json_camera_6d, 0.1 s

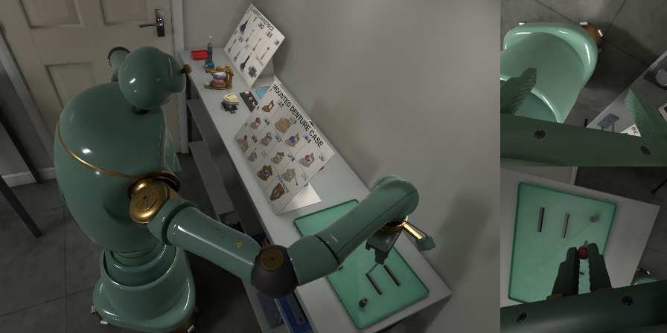R 324 220 757, 15 77 62, -65 54 -53, 12. L -458 13 1425, -9 85 51, 78 -26 57, 110. Base. Camera 1744, 11 -68 -72
{"right": {"position": [0.324, 0.220, 0.757], "rotation": [0.743, 0.325, -0.584, -0.652, 0.545, -0.527], "gripper": 0.012}, "left": {"position": [-0.458, 0.013, 1.425], "rotation": [-0.616, -0.453, 0.645, 0.783, -0.258, 0.566], "gripper": 0.110}, "base": [0.000, 0.000, 0.000]}

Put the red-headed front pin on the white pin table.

{"right": {"position": [0.294, 0.169, 0.757], "rotation": [0.824, 0.245, -0.510, -0.529, 0.653, -0.542], "gripper": 0.000}, "left": {"position": [-0.458, 0.012, 1.425], "rotation": [-0.616, -0.453, 0.645, 0.783, -0.258, 0.566], "gripper": 0.110}, "base": [0.000, 0.000, 0.000]}
